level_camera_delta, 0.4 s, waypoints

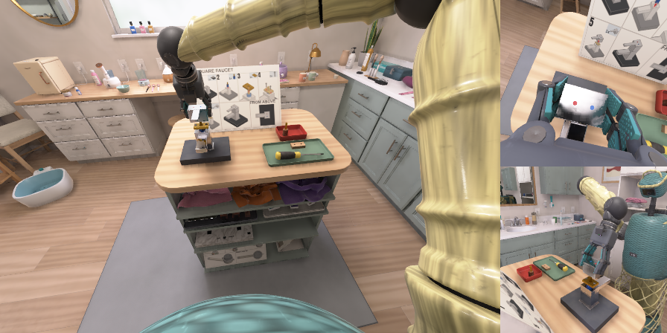R -195 264 626, -7 87 49, 99 0 14, 64. Base. Camera 463, -1 65 76, 100 2 0

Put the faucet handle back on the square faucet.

R496524511500499500490 B500500500
